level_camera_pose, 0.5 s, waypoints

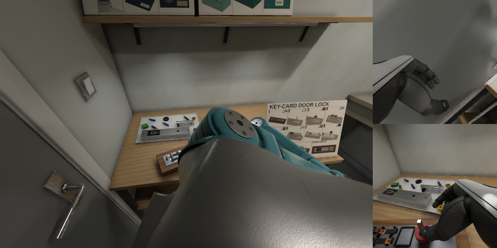R 125 455 452, -74 66 -11, -15 0 99, 31, tips 15 15 125, 15 79 126, 6 44 73. L -121 605 -329, -10 18 98, 99 1 10, 38, tips 15 -20 124, 21 -74 125, 4 -74 125. Base. Head -76 40. Camera 1395, 0 65 76, 100 0 0
R531614363426566489485500599031t500500500i500500500m500500500 L470651168490518598599501510038t500500500i500500500m500500500 B500500500 E500500

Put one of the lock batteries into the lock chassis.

R532611364419557488485500599031 L470651168490518598599501510039t500501500
